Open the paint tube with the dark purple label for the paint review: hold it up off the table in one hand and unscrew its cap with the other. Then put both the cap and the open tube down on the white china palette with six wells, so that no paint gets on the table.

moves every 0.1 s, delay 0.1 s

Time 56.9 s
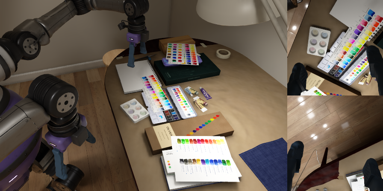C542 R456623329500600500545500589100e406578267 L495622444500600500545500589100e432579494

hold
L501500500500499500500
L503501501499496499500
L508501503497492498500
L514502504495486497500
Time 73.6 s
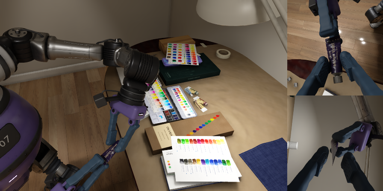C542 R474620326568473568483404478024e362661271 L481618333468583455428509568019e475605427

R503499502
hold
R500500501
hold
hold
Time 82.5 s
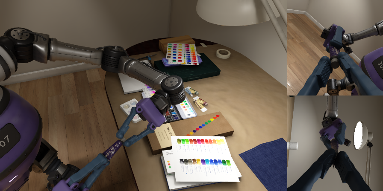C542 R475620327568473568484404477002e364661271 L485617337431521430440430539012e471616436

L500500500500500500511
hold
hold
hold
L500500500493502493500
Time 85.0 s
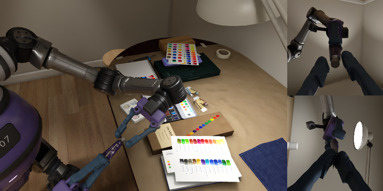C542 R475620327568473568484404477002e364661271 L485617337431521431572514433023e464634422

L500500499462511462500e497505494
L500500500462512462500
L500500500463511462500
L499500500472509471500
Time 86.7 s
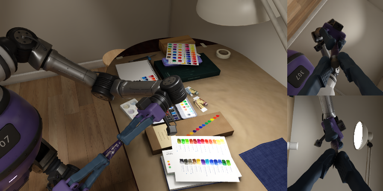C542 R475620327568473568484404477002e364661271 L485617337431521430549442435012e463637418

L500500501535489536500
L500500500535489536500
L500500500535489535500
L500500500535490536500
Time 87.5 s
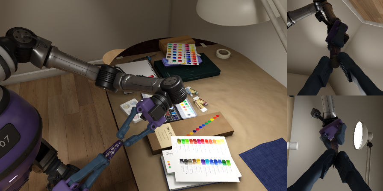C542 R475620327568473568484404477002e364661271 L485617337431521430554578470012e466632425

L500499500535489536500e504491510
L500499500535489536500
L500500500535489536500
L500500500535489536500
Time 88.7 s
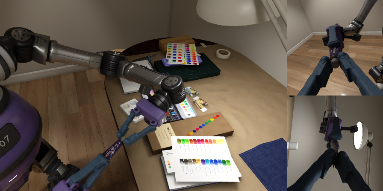C542 R475620327568473568484404477002e364661271 L485617338431521431428486568012e470621434

L502499502533490533500
L502499502520494521500
L501500501507498507500
hold
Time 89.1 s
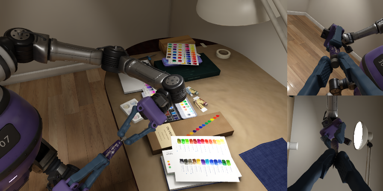C542 R475620327568473568484404477002e364661271 L486617338431521430439431540012e471616436

L500500501
hold
hold
L502500503
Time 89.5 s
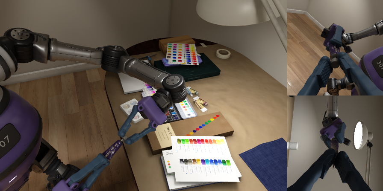C542 R475620327568473568484404477002e364661271 L486617338431521431440430539012e471616436

L505500507501500499500
L507503515502500496500
L508507524504501491500
L506515534507502486500
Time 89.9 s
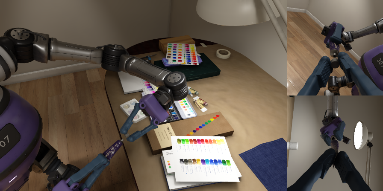C542 R475620327568473568484404477002e364661271 L488617342432524431438431538012e471615438

L504522542509503481500
L502526547511505478500
L501528549513506476500e490484535
L501528550514506476500e488483535
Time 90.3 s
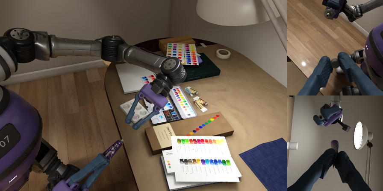C542 R475620327568473568484404477002e364661271 L490626360439550438423446533012e469611450

L501528550514507476500
L501529550515508477500
L502529550515509478500
L502528551515509478500
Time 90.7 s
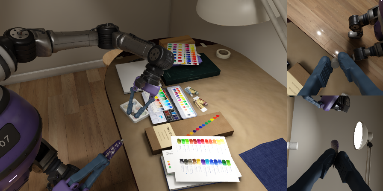C542 R475620327568473568484404477002e364661271 L490639382458581458410470533012e462605466

L502528550516509479500
L502530548516509481500
L502531545515509483500
L501531539513507486500
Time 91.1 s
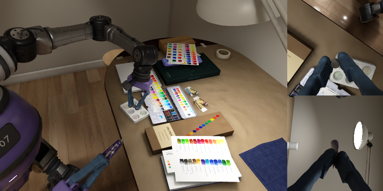C542 R475620327568473568484404477002e364661271 L491652404483597483409491541012e453602478

L501529532510505490500
L500522522506503494500
L500514513503501496500
L500506506
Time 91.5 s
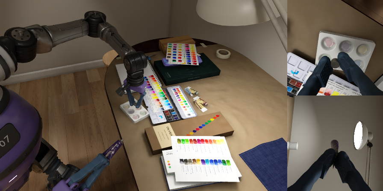C542 R475620327568473568484404477002e364661271 L492664418499600499412499548012e447600484

hold
hold
L500500499
hold
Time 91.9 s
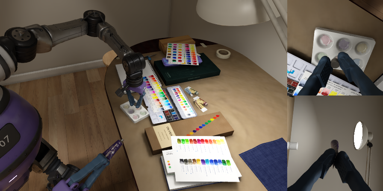C542 R475620327568473568484404477002e364661271 L492666420500600500412500548012e446600485

hold
L501504500
L502508499
L503513499
L504516498
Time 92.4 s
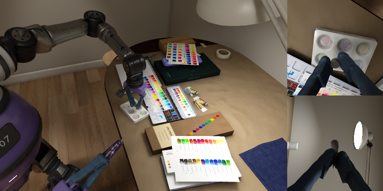C542 R475620327568473568484404477002e364661271 L492667420500600500412500548012e447601485

L503516499
L502513499
L501508500
L500505500
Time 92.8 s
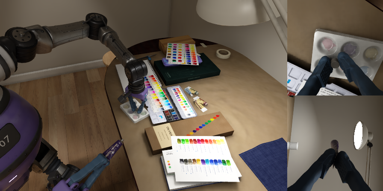C542 R475620327568473568484404477002e364661271 L494674419500600500412500548012e448603483

hold
hold
hold
L500500500500501500513
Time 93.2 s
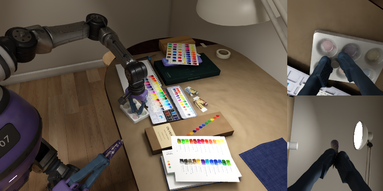C542 R475620327568473568484404477002e364661271 L494675419500600500412500548012e448604483

hold
L500500500500500500500
hold
hold
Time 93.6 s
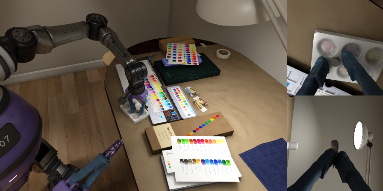C542 R475620327568473568484404477002e364661271 L494675419500600500413500549024e448604483

L500500500
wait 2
L500496500
L500492499
L500484495
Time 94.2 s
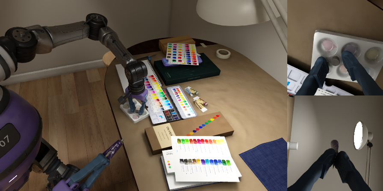C542 R475620327568473568484404477002e364661271 L494674419500600500413500549025e448603483

L500477489500501500500
L500471479501502500500e513497488
L500468470501503501500
L501465463501504501500
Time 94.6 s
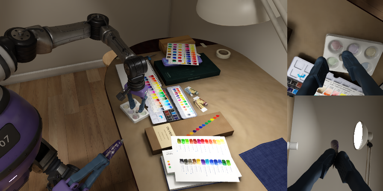C542 R475620327568473568484404477002e364661271 L494663412500600501414500550025e451602481

L500465459501504501500
L500465457501504500500
L500465456501504500500
L500464456501504501500
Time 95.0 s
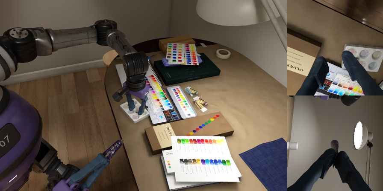C542 R475620327568473568484404477002e364661271 L494647394500600502417498556025e461603468

L500465457501504501500e523485457
L500465457501504500500e520469459
Re501500499 L500464457501504500500e516461460
L500464457501504500500e511460459
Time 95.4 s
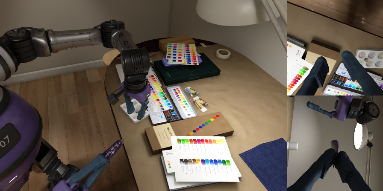C542 R475620327568473568484404477002e364661271 L494632374499600504421496561025e471596449

L500465457501504501500e507463457
L499467457501504501500e502463458
L497469457500504500500e499468457
L492476458500504500500e496473460
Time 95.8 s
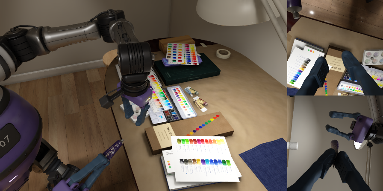C542 R475620327568473568484404477002e364661271 L493616355498600506425494565025e475578430

L486486460500503500500e495481463
L480497464500502500500e496492469
L478505470e497499475
L482507479500501500500
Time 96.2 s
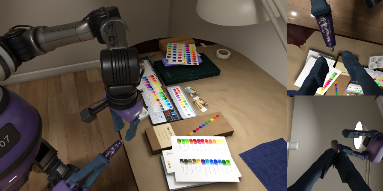C542 R475620327568473568484404477002e364661271 L486612338498600507427493568025e473570413

L488506488
L494503495
hold
hold
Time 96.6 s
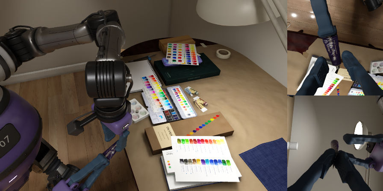C542 R475620327568473568484404477002e364661271 L481613333498600507428493569025e472571408

L500500500
L500500500500500500504
L500502500
L500505500500500499500
L500509500
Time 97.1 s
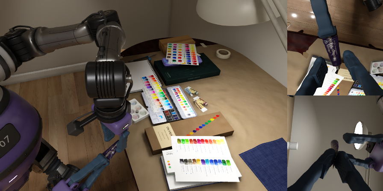C542 R475620327568473568484404477002e364661271 L481614333498600507428494569029e472571408

L499512500500500499500
L500513501
L500511501500500499500
L500507500
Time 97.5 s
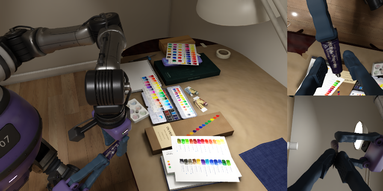C542 R475620327568473568484404477002e364661271 L481619334499600507428495569029e473573409

L500504500
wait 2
L500500500
hold
L500501500500500500488
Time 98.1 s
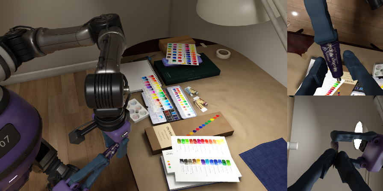C542 R475620327568473568484404477002e364661271 L481621334500600507428495569029e473574409

hold
hold
L500500501
hold
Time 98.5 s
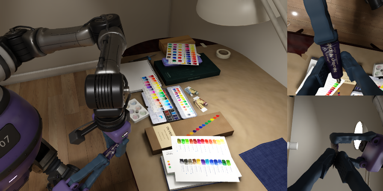C542 R475620327568473568484404477002e364661271 L481621334500600507428495569018e473574409

hold
hold
R500500499500500500520
hold
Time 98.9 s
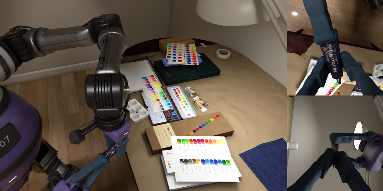C542 R475620327568473568484404477002e364661271 L481621334500600507428495569018e473574409

hold
hold
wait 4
L502499502
L505499506
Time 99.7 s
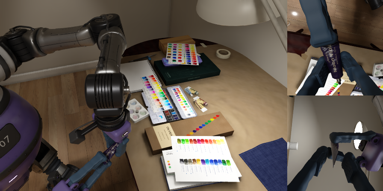C542 R475620327568473568484404477026e364661271 L481621334500600507428495569018e473574409

L508500513500499500500
L509502520500498500500
L508506529500496500500
L505511537501493500500e502503536
